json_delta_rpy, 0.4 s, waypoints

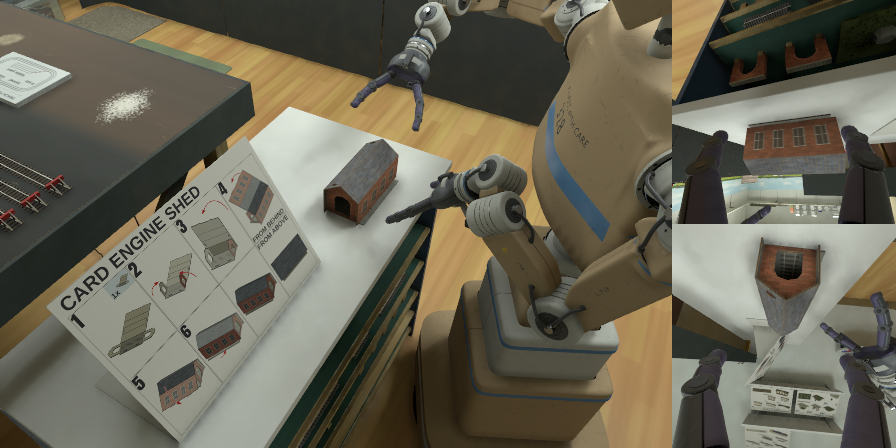R 414 -209 173, 41 74 -53, -89 45 -6, 126, tips 0 -75 146, 0 74 147. L 346 -55 59, 54 -46 -71, 65 76 0, 126, tips 0 75 146, 0 -74 147. Base. Camera 460 736 807, 5 -69 -72, -100 -6 0

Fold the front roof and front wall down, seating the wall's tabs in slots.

{"done": true}
